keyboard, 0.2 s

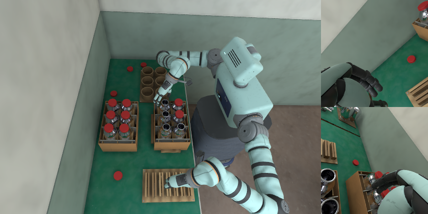R 59 780 547, -2 100 0, -76 -1 -65, 68, tips 12 -1 105, 20 79 106, 5 79 105. L 99 771 137, -1 100 -1, 98 1 20, 16, tips 12 -26 105, 20 -54 105, 5 -54 106. Base. Camera 1086, 5 84 54, 100 -6 0

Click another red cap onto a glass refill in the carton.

R> a3 f1 L> a3 f1 x1
